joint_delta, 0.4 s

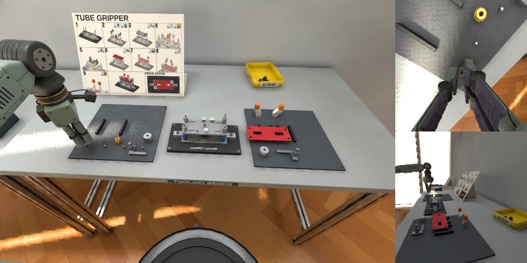R joints -94 101 79 99 77 99 51, 592 345 902, 0 0 -100, -85 -53 0, 8. Torso joints 591. Base. Camera 236 1 1320, 68 1 -73, 1 -100 0

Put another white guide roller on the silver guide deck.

R540527448594442517484498
